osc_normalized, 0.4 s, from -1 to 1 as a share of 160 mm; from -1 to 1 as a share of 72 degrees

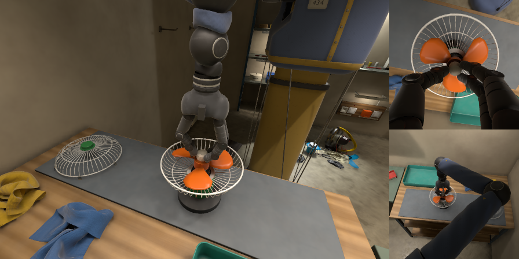R 777 -272 187, -1 0 -100, -21 98 0, 19, tips 0 -22 176, 15 22 179, -15 18 177. Base. Camera 1147 -139 490, -79 -34 -51, -41 91 4

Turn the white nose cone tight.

[-0.008, -0.005, -0.003, -0.006, -0.002, -0.573, 0.94, 0.000, 0.000, 0.000, 0.000, 0.000, 0.000, 0.000, 0.000, 0.000, 0.000, 0.000, 0.000]
